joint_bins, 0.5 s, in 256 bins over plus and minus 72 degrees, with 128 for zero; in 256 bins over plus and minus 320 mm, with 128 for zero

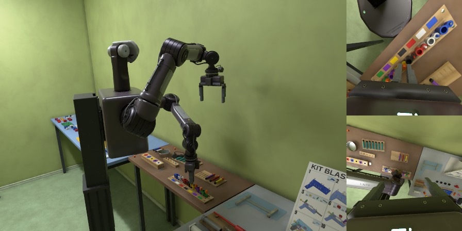R joints 148 -6 -131 70 -73 69 119, 504 -1 487, 0 0 -100, 57 -82 0, 110. L joints 82 12 -110 99 -70 -12 142, 373 -2 57, 1 0 -100, 56 83 0, 12. Torso joints 729. Base. Camera -94 -1100 741, 32 91 -26, 94 -34 -5

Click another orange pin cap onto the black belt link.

128 128 128 128 128 128 128 255 127 128 127 127 129 127 127 0 128 128 128 128
